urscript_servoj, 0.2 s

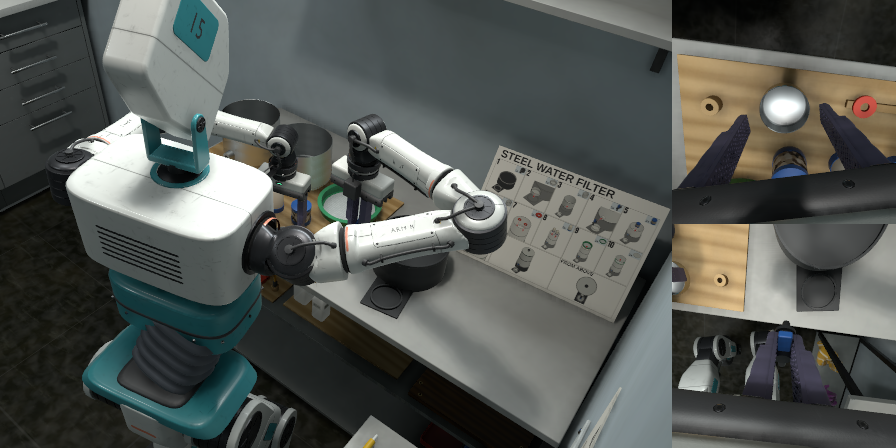R joints 127 64 -110 130 -70 90 -102, 329 -249 224, 1 1 -100, -25 -97 -1, 16. L joints 85 10 -94 91 -95 85 -98, 426 -16 73, 1 0 -100, -2 100 0, 86. Torso joints 324. Base. Camera -614 -565 1119, 70 27 -66, 40 -91 5
servoj([2.2099, 1.1161, -1.9233, 2.2746, -1.2200, 1.5636, -1.7817]) # right
rq_move(222) # right
servoj([1.4846, 0.1754, -1.6482, 1.5796, -1.6628, 1.4803, -1.7050]) # left
rq_move(84) # left
set_torso([0.324])
set_base([0.000, 0.000, 0.0000])

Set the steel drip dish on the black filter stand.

servoj([2.2099, 1.1142, -1.9233, 2.2750, -1.2210, 1.5654, -1.7794]) # right
rq_move(254) # right
servoj([1.4850, 0.1793, -1.6473, 1.5851, -1.6634, 1.4790, -1.7034]) # left
set_base([0.000, 0.000, -0.0002])
